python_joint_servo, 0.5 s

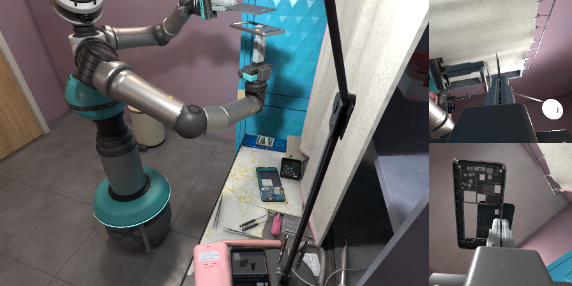R joints 57 52 -67 78 72 98 73, 447 -313 1101, 0 -1 100, 99 11 0, 1. L joints 82 18 -56 102 79 -29 93, 418 -199 1149, 23 -97 7, -9 5 99, 1. Torso joints 75. Camera 19 -903 1246, 35 72 -60, 90 -44 -1
right.servo_j([0.999, 0.907, -1.172, 1.365, 1.253, 1.711, 1.269])
right.gripper.move(0.001)
left.servo_j([1.427, 0.306, -0.982, 1.777, 1.375, -0.499, 1.626])
left.gripper.move(0.001)
torso.move(0.075)

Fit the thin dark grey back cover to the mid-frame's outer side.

right.gripper.move(0.000)
left.servo_j([1.376, 0.288, -0.981, 1.819, 1.313, -0.489, 1.758])
left.gripper.move(0.000)
